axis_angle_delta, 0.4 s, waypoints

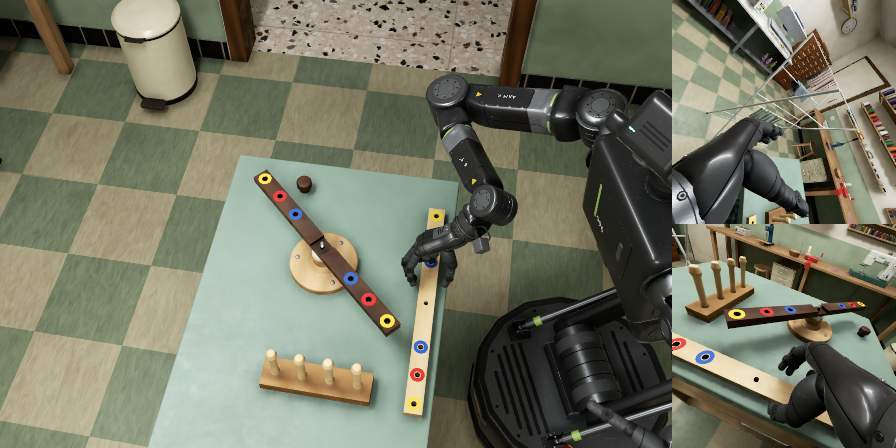R 421 -59 40, 12 34 -93, 95 -32 1, 50, tips 15 14 124, 24 79 126, 7 79 125, -10 40 66, -21 39 59. L 328 420 377, 88 -46 -6, -42 -84 34, 96, tips 15 12 123, 21 -106 124, 4 -106 125, -13 -107 122, -28 -104 102. Base. Camera 686 693 1464, -6 -54 -84, -99 16 -4

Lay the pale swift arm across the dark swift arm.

right position: 0.2 0.3 -1.9; rotation: 0.85 -0.36 0.38 0.1; gripper: 3.9; thumb: 0.0 0.5 0.0; index: 0.0 -0.7 0.0; middle: 0.0 -0.5 0.0; ring: 0.0 0.0 0.0; little: 0.0 0.0 0.0
left position: 0.0 0.0 0.0
base: 0.0 0.0 0.0
